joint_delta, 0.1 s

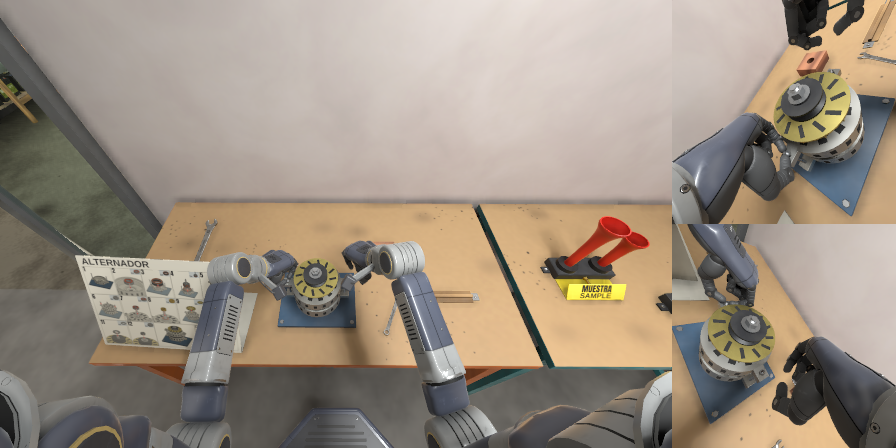R joints -21 10 6 95 9 -70 -17, 476 -51 166, 0 0 -100, 85 52 0, 7, tips 17 31 107, 18 63 108, 6 43 75, -10 40 66, -21 39 60. L joints 8 7 -8 90 23 -66 -37, 480 142 118, 0 -1 -100, -84 55 0, 0, tips 18 -36 107, 18 -56 109, 7 -45 63, -10 -43 56, -22 -42 51. Torso joints 803. Base. Head 0 50. Camera 111 1 810, 64 0 -77, 0 -100 0

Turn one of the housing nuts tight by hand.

R500500500500500500500499t500501499i500500500m500500500r500500501l500500500 L500500500500500499499500t504478483i505522482m500500500r500500500l500500500 B500500500
